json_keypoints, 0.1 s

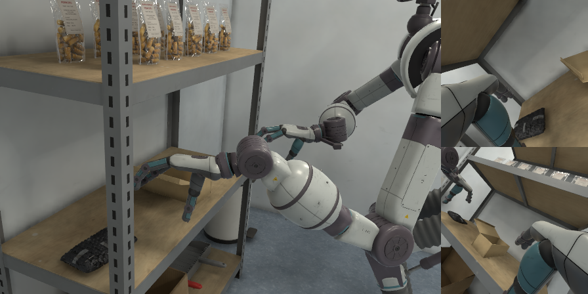R 566 83 125, 57 30 -77, 68 36 64, 119, tips 21 -14 152, 30 130 154, 6 130 154. L 702 598 149, 44 30 -85, -85 -17 -50, 119, tips 21 14 152, 30 -130 153, 5 -131 155. Camera 275 1335 601, 34 -88 -34, -92 -39 7
{"right": {"points": [498.1, 47.1, 217.6, 519.1, 57.4, 80.9, 613.2, 108.0, 169.8], "thumb": [21.4, -14.1, 151.7], "index": [29.9, 129.7, 153.6], "middle": [5.8, 130.4, 154.5]}, "left": {"points": [649.8, 562.2, 250.5, 643.2, 586.7, 114.1, 761.3, 610.3, 183.5], "thumb": [21.3, 14.3, 151.7], "index": [29.6, -129.9, 153.5], "middle": [5.3, -130.7, 154.7]}}

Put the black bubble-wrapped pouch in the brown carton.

{"right": {"points": [498.3, 46.7, 217.6, 519.2, 57.0, 80.9, 613.2, 107.9, 169.8], "thumb": [21.3, -14.1, 151.6], "index": [30.0, 129.5, 153.6], "middle": [5.7, 130.2, 154.5]}, "left": {"points": [695.8, 594.4, 257.2, 682.1, 601.4, 119.4, 789.6, 663.5, 182.0], "thumb": [21.2, 14.3, 152.0], "index": [29.7, -130.3, 153.1], "middle": [5.4, -130.3, 154.6]}}
